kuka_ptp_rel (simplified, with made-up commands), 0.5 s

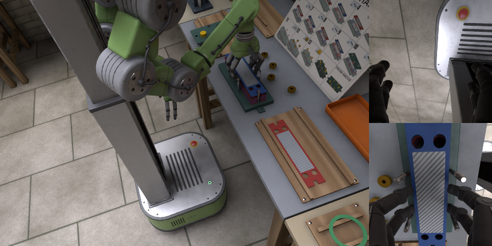R joints -27 -43 77 74 128 136 -23, 357 -56 866, 0 0 -100, -100 1 0, 50, tips 19 -33 146, 18 33 146, -18 33 146, -18 -33 146. L joints -17 -33 1 78 17 -74 129, 66 215 525, -24 12 -96, -2 -99 -12, 126, tips 18 74 147, 18 -74 147, -18 -74 147, -18 74 147. Torso joints 720. Base. Camera 21 -769 1601, 7 62 -78, 94 -30 -15

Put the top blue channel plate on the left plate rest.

R: PTP_REL {A1 -2.53, A2 0.40, A3 7.89, A4 -3.13, A5 -7.87, A6 10.29, A7 1.57}
R: GRIP(35.4)
L: PTP_REL {A1 0.14, A2 0.00, A3 0.01, A4 0.01, A5 -0.02, A6 -0.04, A7 -0.11}
